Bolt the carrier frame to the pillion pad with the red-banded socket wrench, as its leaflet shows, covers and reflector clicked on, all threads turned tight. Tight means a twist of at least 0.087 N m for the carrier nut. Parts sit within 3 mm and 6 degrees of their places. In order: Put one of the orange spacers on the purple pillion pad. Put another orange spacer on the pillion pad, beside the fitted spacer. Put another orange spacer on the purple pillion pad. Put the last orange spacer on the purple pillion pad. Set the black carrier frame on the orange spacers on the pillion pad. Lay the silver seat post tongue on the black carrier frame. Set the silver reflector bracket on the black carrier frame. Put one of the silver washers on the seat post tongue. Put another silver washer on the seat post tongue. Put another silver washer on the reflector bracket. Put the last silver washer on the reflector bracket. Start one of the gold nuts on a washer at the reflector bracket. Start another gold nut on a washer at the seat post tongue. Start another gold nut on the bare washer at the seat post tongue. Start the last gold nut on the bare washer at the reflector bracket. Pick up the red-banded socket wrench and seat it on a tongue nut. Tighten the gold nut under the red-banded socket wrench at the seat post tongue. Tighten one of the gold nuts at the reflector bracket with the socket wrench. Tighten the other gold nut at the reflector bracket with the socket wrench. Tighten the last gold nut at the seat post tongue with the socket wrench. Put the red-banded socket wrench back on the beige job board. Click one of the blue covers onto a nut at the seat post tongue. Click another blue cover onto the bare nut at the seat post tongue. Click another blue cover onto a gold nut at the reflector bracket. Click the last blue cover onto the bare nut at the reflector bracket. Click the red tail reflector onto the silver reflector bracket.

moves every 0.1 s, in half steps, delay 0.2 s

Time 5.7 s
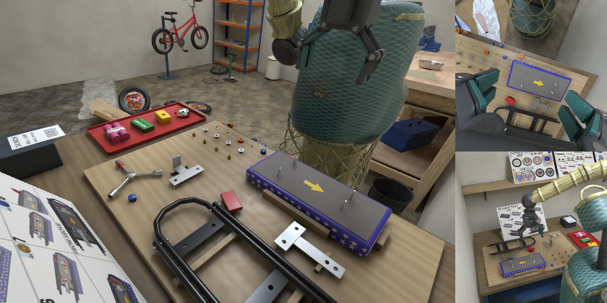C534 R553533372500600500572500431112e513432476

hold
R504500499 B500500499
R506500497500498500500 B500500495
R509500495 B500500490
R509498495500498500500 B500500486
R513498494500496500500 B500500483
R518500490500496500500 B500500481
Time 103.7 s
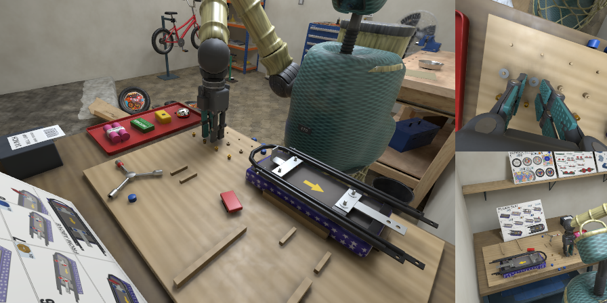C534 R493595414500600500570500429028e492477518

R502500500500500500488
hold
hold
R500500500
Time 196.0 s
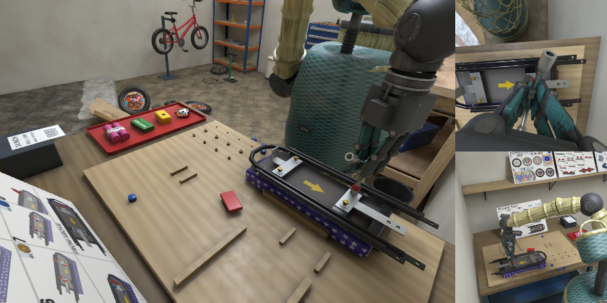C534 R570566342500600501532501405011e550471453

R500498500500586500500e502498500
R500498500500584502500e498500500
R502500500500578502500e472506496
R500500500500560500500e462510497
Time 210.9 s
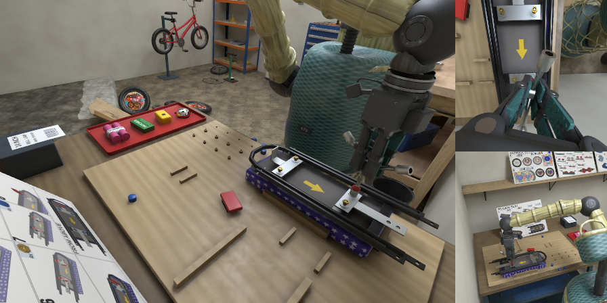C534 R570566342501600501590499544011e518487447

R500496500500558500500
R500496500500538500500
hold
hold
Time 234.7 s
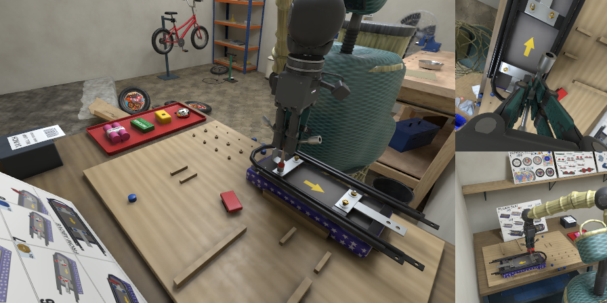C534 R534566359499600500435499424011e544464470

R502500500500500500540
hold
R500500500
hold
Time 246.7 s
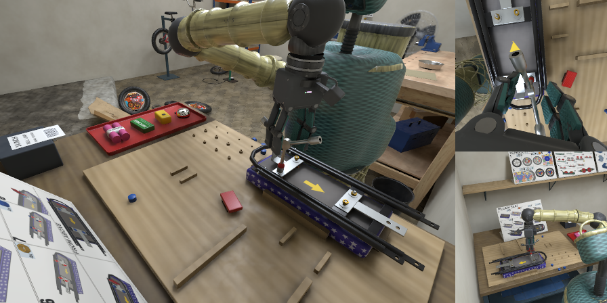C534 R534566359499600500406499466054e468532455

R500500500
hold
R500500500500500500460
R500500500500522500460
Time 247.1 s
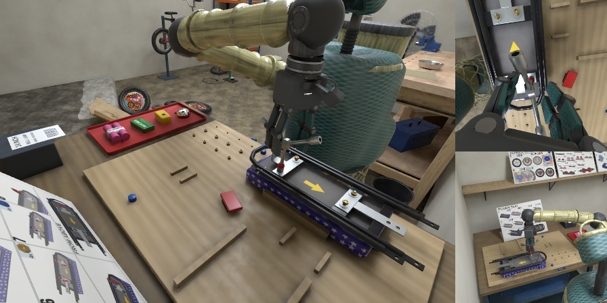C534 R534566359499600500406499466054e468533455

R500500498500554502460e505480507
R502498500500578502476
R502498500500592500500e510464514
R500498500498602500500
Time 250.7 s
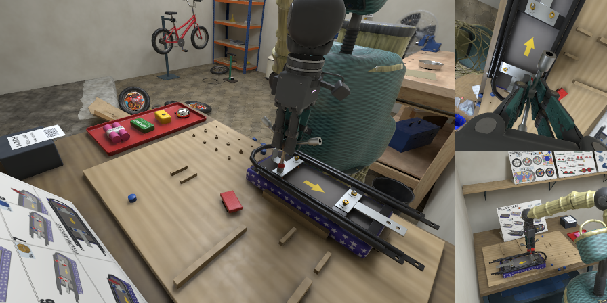C534 R534566359499600500435499424021e545464470

R500500500
R500486500500492500500
R500464500500482500500
R500452502500460500500e463500519
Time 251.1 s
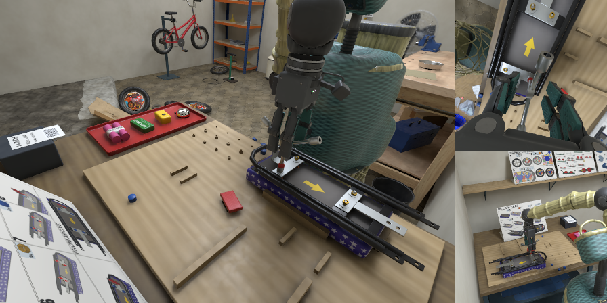C534 R534566359499600500436500423053e546464470

R502450500502432500500e439506520
R500460500502416500500e425514516
R500474500502408500500e420522511
R500484500500404500500e421528505
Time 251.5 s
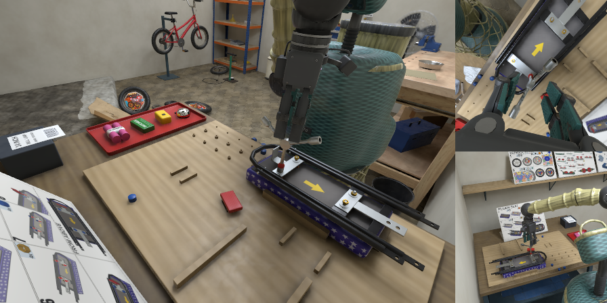C534 R535556359499600500471500404053e538464473

R500494500500404498500e421532501
R500500500502404498500
R500502500502404500500e428538492
R500502500502404500500
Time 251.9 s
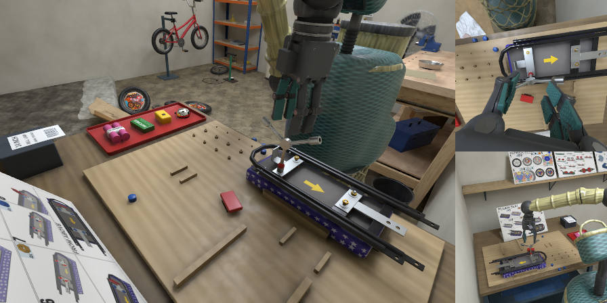C534 R534553359499600500542500409053e520470475

R500502500502404500500e433542491
R502500500500404500500
R500502500500404498500e441546490
R500504500502406498500
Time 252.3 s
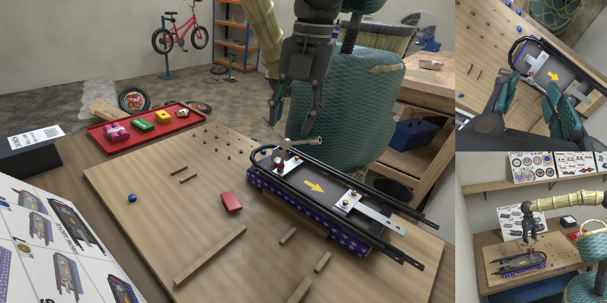C534 R534553359499600500589501454053e505478473

R500508500502412500500e454544483
R502522500500440500500e463536487
R502546500500476500500e477526489
R500556500
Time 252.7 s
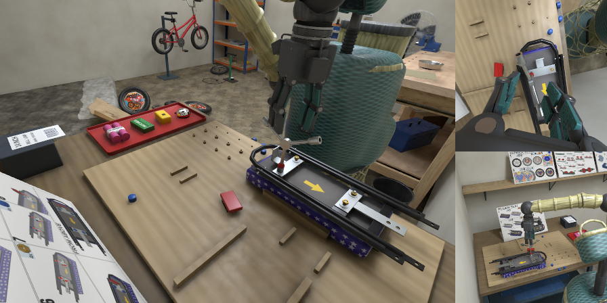C534 R534554359499600500596501529053e493488471

R500552498500500500500
R500534500
hold
hold
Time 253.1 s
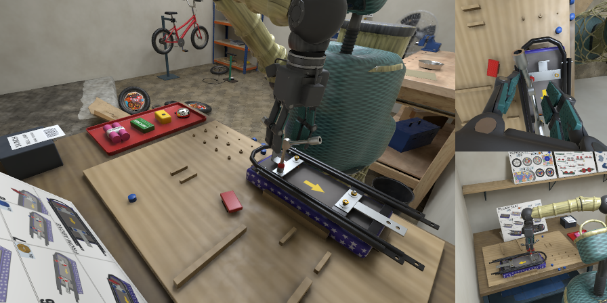C534 R534565359499600500594501534054e490492469

R502500500
hold
R500500500
R500500500
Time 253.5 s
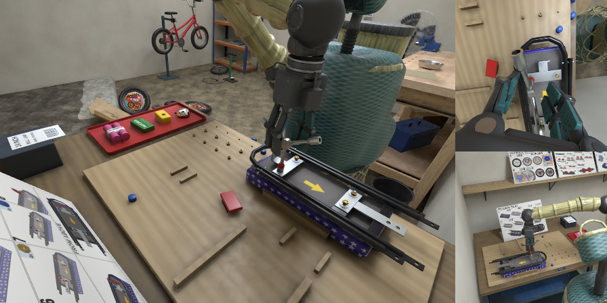C534 R534566359499600500594501534053e489493469

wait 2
R500500500500504500460
R500500500500526500460
R502500500500552500460e522478505
R502500500500572500479
R500500500500586500497e545458508
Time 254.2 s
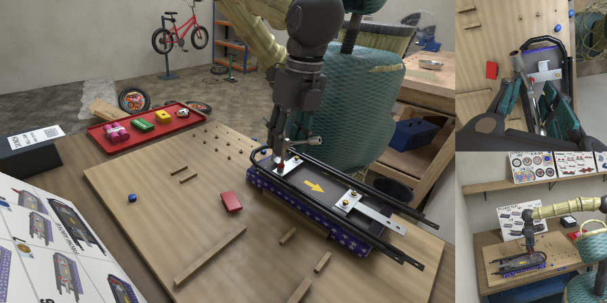C534 R534566359499600500597501526030e491491469

R500500500498592502500
R500500500498594502500e557456508
R502498500500594500500
R500498500500592500500e562462505
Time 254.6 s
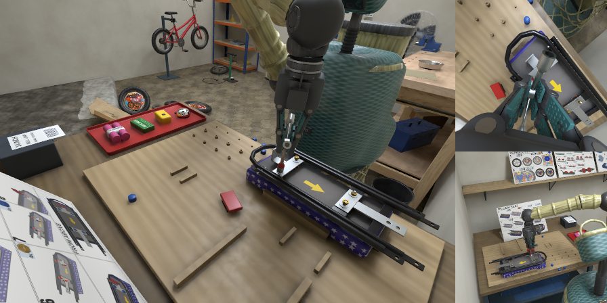C534 R534566359499600500596501473011e500483471

R500498498500580502500
R500498500500566502500
R500498500500558502500e546476502
R500498500500550500500
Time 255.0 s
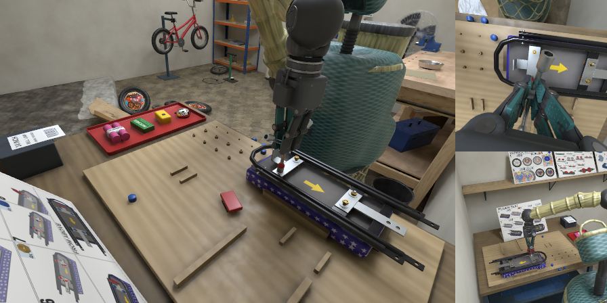C534 R534567359499600500556500417011e513475472

R500498500498530500500
R500498500500512502500
hold
R502498498500502500500
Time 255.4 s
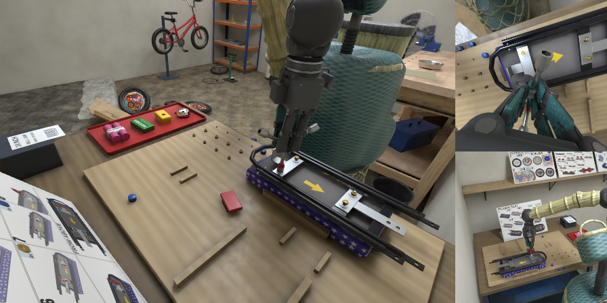C534 R534567359500600500519500402012e521471472

hold
R500494500500496500497
R502488500500484500497
R502478500500458500500
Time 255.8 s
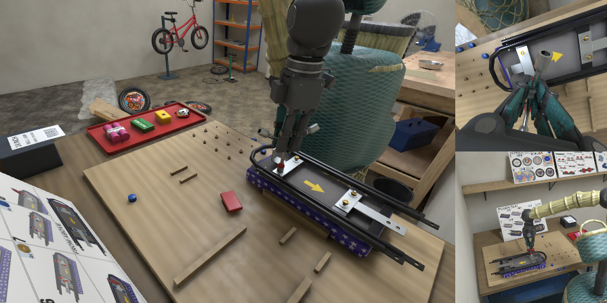C534 R534567359499600500518500402012e521471472

R502472502500432500500e444522508
R507482507500412498500e428532508
R511488510500402498500e430536506
R516492514500400500500e435540503
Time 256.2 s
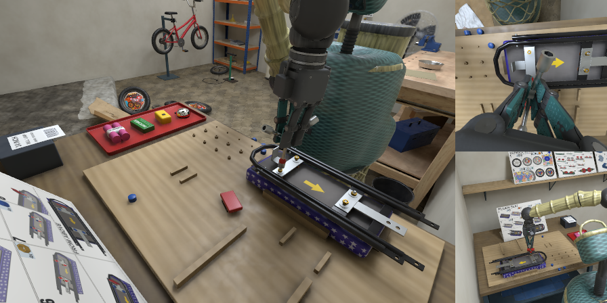C534 R535563359499600500548501412011e515473473

R518496517500400500500e437542499
R516500514502398498500e440544496
R516500514502398498500e445546492
R518500515500398500500e447548493
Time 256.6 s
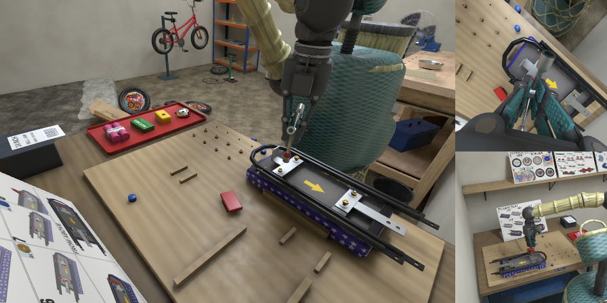C534 R538561362499600499595500470011e500482474

R518500517500400500500e451548489
R518500517502400500500e455548488
R518502515502398498500e460548484
R518500515500398498500e462548485
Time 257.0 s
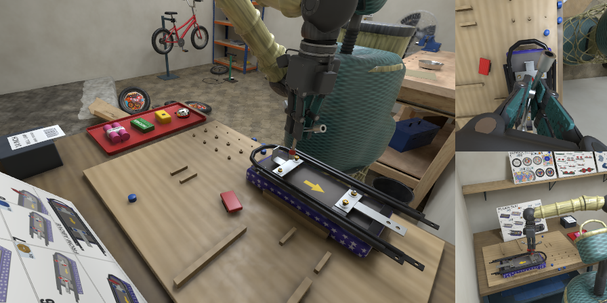C534 R541561366500600499589501546011e488492472

R518500515500398500500e464548485
R518502517500398500500e468548481
R518502515500400500500e471548480
R514504512500408500500e474546480
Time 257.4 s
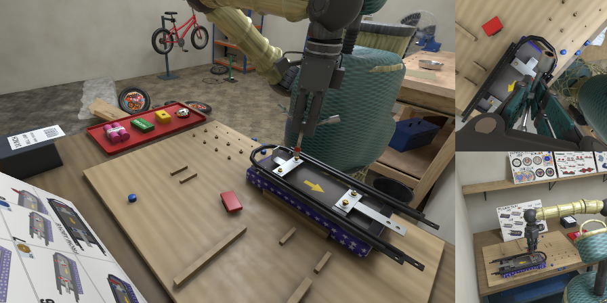C534 R545561369500600499530501595011e480503469

R511508510502420500500e480542481
R507506505502452498500
hold
hold
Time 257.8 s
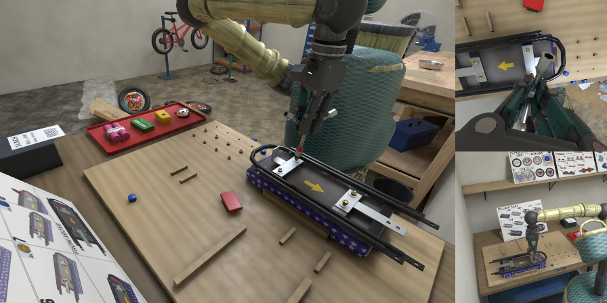C534 R548562372499600499461500592011e474513465

hold
hold
R493500495503500496500
R485500492503500490500
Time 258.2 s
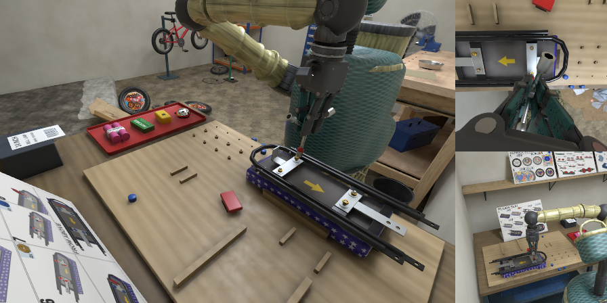C534 R549562372500600500456500590011e473514465

R487506494
R494510497
R502506500
hold
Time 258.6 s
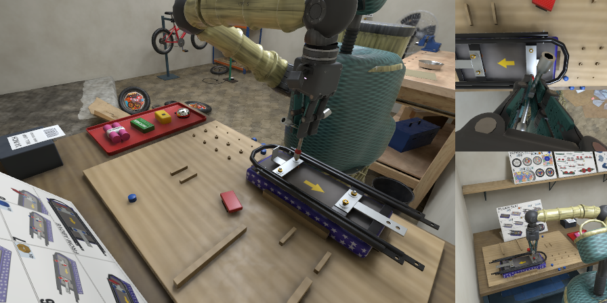C534 R546563371505600501456501590012e472516465

hold
R500504500
R500502500
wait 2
R498502500
hold
R500502498
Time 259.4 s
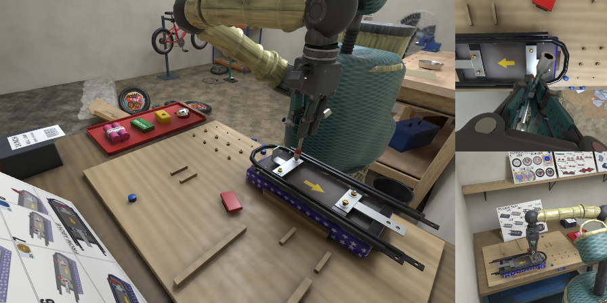C534 R546563371505600501456501590011e472516465

hold
R502502498
R504502499500500500500
R504502501
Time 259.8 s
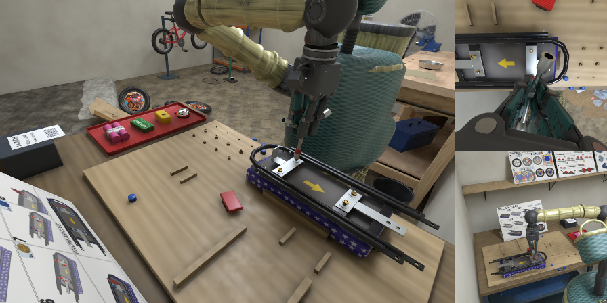C534 R546563371505600502456501590011e472516465

R502502502
hold
R500502502
R498500500
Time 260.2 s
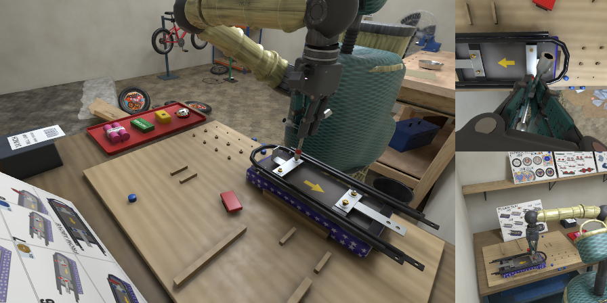C534 R547563371504600502456500590011e472516465

hold
hold
R500500498
hold
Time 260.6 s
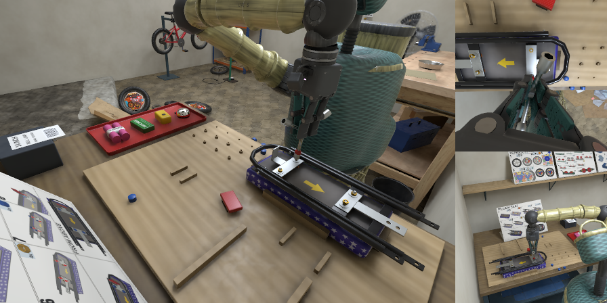C534 R546563371505600502456501590011e471516465

hold
R500500500
hold
R500500500500506500500
R500502500500530500500e503490506
R502504500500558502500
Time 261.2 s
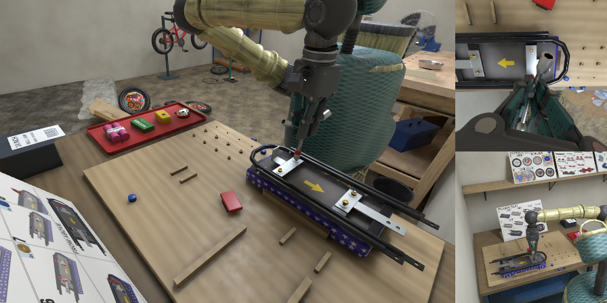C534 R546564371505600502456501590011e471517465

R502506500500582502500e515460524
R500504500498598502500
R500502500498602500500e526444532
R500498500498604500500
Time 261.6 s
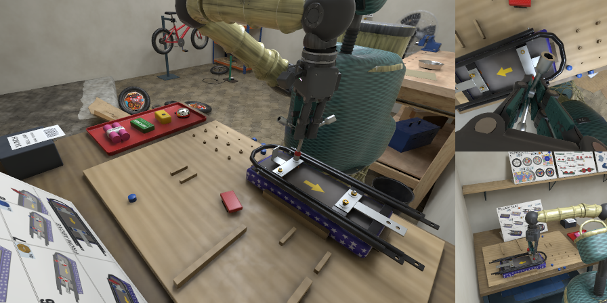C534 R546565371505600500495500600012e473511468

R500498500500606500500e541438528
R502498500500606502500
R500498500500604502500e553436524
R500496500498604500500
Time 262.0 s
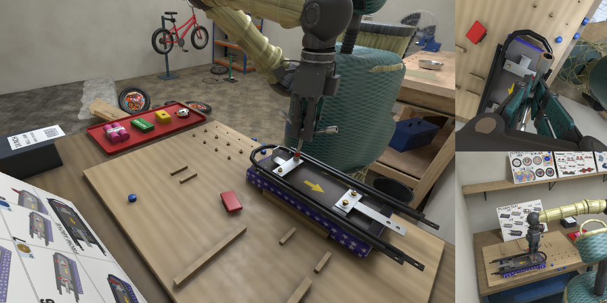C534 R546565371504600495568501573012e481498474

R500498500498606500500e566436519
R502498500500606502500
R502498498500604502500e581440511
R500496498500604500500
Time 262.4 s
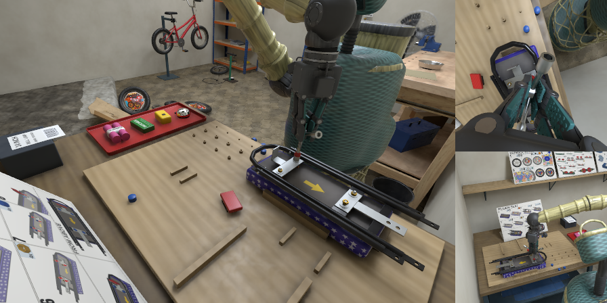C534 R546565371500600493599500511012e494484479

R500496500498604500500e588448506
R502496500498604502500
R502498500500606500500e599454500
R500498498500604500500
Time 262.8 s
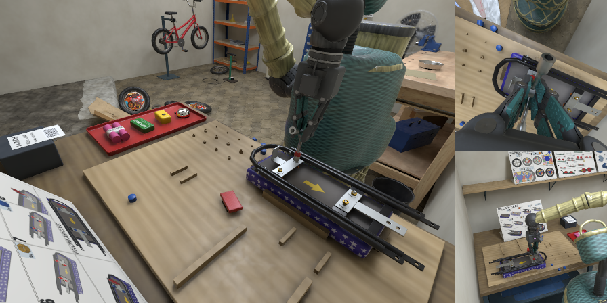C534 R546565371495600496570500429012e512471481

R500498498498604500500e598468493
R500498498498602502500e586478494
R500498498498588502497e542492492
R500498498500570500500e493504495
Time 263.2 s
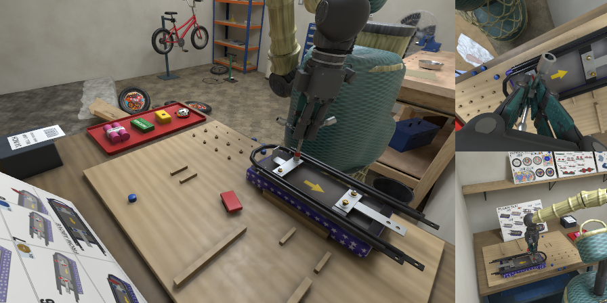C534 R546565371494600500507500400012e534462480

R498500500498540500500
R500500500498512500500e492502501
hold
R500500500
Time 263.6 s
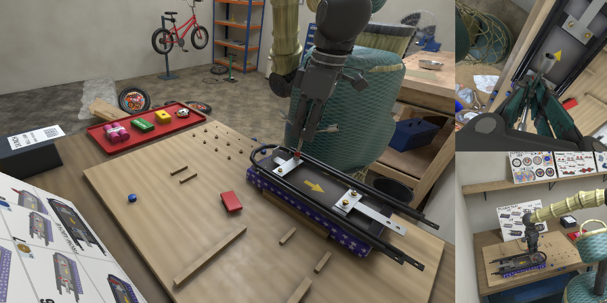C534 R546565370495600503447500415012e539462479

hold
hold
hold
hold
